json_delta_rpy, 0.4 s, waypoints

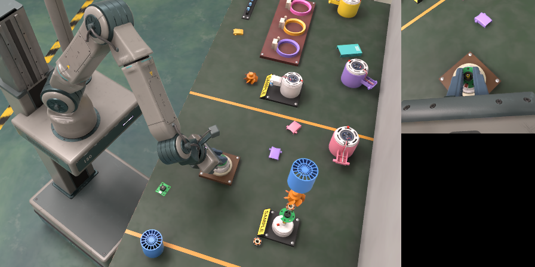R 570 127 65, 24 63 -74, 93 -36 0, 16. Base. Camera 925 -451 1140, -34 46 -82, 80 60 0

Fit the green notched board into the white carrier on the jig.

{"arm": {"position": {"x": -0.4, "y": 0.3, "z": -9.7}, "grip": 0.11}}
